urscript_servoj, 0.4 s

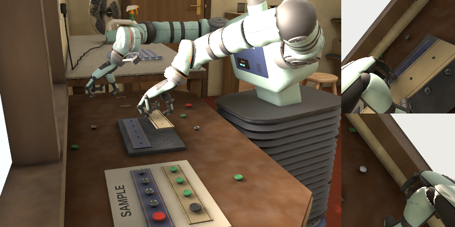R joints 102 43 -70 85 83 -92 95, 680 -57 85, 0 0 -100, 100 0 0, 34, tips 12 8 93, 13 71 94, 6 36 62. L joints 122 69 -104 118 79 -63 96, 578 146 66, -1 0 -100, -99 17 1, 26, tips 13 -13 91, 13 -66 92, 5 -38 53. Torso joints 102. Base. Camera 926 990 406, -40 -85 -34, -91 42 0
servoj([1.7879, 0.7444, -1.2161, 1.4772, 1.4466, -1.5980, 1.6538]) # right
rq_move(149) # right
set_thumb([0.012, 0.008, 0.093]) # right
set_index([0.013, 0.071, 0.094]) # right
set_middle([0.006, 0.036, 0.062]) # right
servoj([2.1212, 1.2127, -1.8189, 2.0592, 1.3734, -1.0954, 1.6732]) # left
rq_move(173) # left
set_thumb([0.013, -0.013, 0.091]) # left
set_index([0.013, -0.066, 0.092]) # left
set_middle([0.005, -0.038, 0.053]) # left
set_torso([0.102])
set_base([0.000, 0.000, 0.0000])

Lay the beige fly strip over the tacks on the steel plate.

rq_move(148) # right
set_thumb([0.012, 0.007, 0.093]) # right
set_index([0.012, 0.072, 0.094]) # right
set_middle([0.006, 0.036, 0.063]) # right
servoj([2.1082, 1.2205, -1.8142, 2.0715, 1.3481, -1.0800, 1.6788]) # left
rq_move(221) # left
set_thumb([0.013, -0.021, 0.089]) # left
set_index([0.014, -0.057, 0.090]) # left
set_base([0.000, 0.000, -0.0001])
